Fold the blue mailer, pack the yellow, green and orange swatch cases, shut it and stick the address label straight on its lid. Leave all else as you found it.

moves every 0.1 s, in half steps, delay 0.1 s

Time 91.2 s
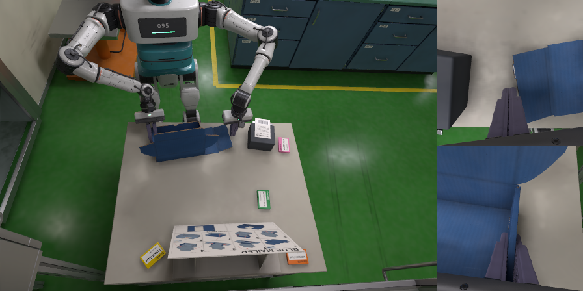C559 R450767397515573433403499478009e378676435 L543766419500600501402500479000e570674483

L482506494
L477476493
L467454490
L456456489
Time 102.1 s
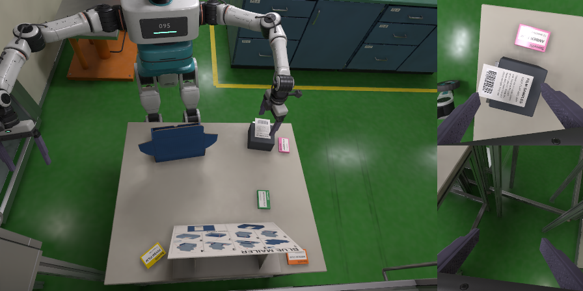C559 R350733349515586452404501472111e340673454 L584738424500600500534500406111e575662501

L501500502 B491499562
R500498500 B490499568
B490500572
R503500500 B489500575
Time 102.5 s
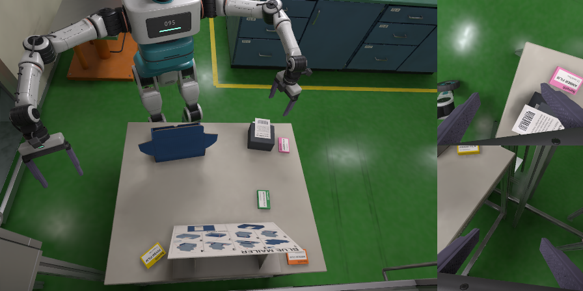C559 R388732336524587456412501453111e358673437 L602738457500600500552500415111e578662532

B489499575
B489499574
L500500500 B490499570
B491499564
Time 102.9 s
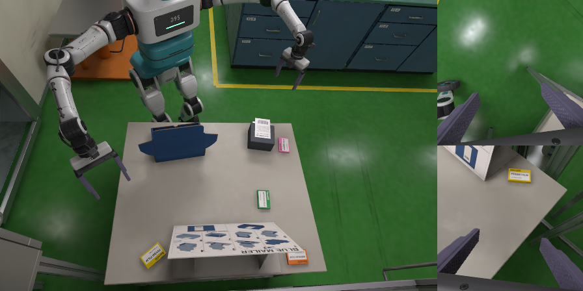C559 R429732332532587462423501436111e376673426 L613738494500600500569500427111e576662558

B492500557
R497500500 L499500498 B493500549
R497500500 L499500498 B494500539
B496500528
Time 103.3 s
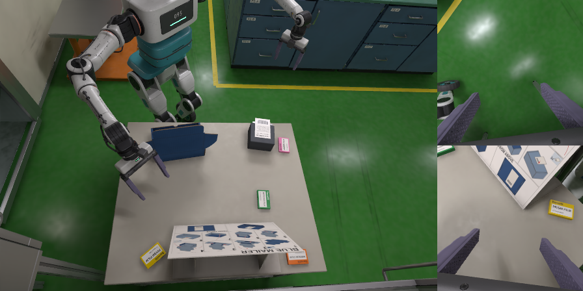C559 R468732336539587469437500422111e399673417 L617739531500600500581500442111e567662588

B498500517
R496502498 L501500494 B501500505
B508500493
B519499483
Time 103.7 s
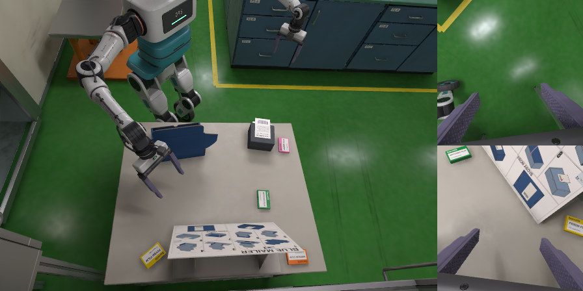C559 R476732337540587470441500420111e402673416 L617739538500600500584500446111e565662592

B530499475
R500502497 B540499467
L500502497 B549499459
R499502498 B556498453
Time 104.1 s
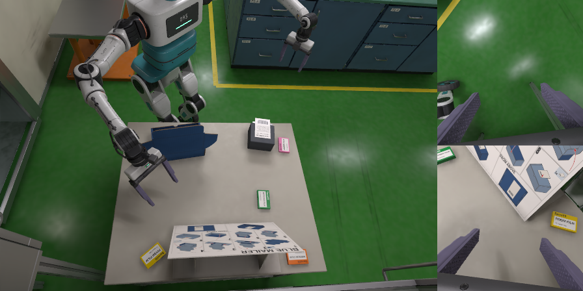C559 R469732327538586467435500424111e401673411 L625738517500600500580500439111e577662574

B561497450
B563497448
B563497447
R498500501 B561497448
